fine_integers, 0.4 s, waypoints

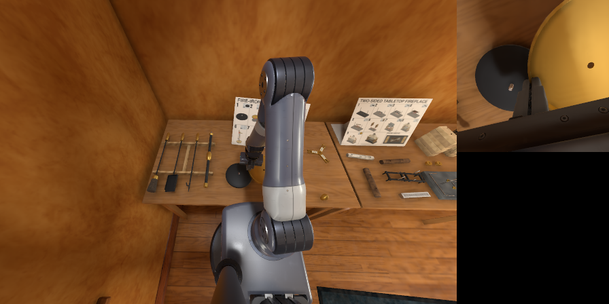R 390 40 82, -1 1 -100, -11 -99 -1, 2. Base. Head 0 57. Camera 11 154 835, 54 0 -84, 0 -100 0
38971,3968,8184,-31301,1805,99,172,0,0,0,-19,9998

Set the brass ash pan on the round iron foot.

37866,5683,8375,-31312,2197,63,21,5,-3,-2,-146,9995
